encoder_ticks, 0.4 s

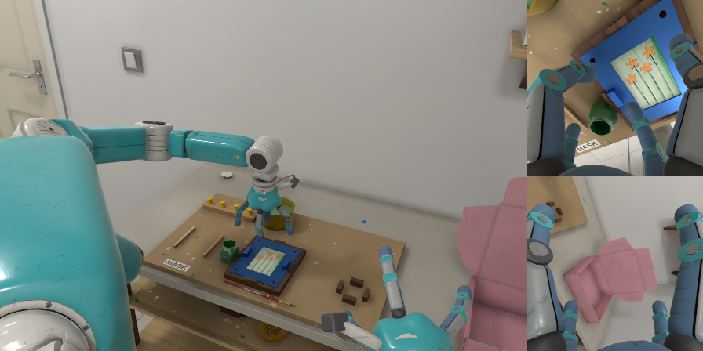R joints 14 47 19 125 94 -65 46, 438 -284 361, 59 78 -22, 78 -48 40, 126, tips 0 -73 123, 72 0 123, 0 72 123, -72 0 123. L joints 57 48 -52 92 -113 97 10, 501 270 110, 4 8 -100, 78 -63 -2, 122, tips 0 68 123, 32 0 123, 0 -67 123, -23 0 123. Torso joints 478. Base. Camera 104 -590 771, 37 80 -48, 91 -41 1
2209,2582,2266,3472,3122,1307,2568,126,0,-73,123,72,0,123,0,72,123,-72,0,123,2695,2588,1455,3092,763,3150,2163,122,0,68,123,32,0,123,0,-67,123,-23,0,123,478,0,0,2048

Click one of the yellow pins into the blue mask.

2209,2582,2266,3472,3122,1307,2568,126,0,-73,123,72,0,123,0,72,123,-72,0,123,2679,2619,1477,3066,772,3143,2207,93,0,47,123,23,0,124,0,-54,123,-23,0,123,478,0,0,2048
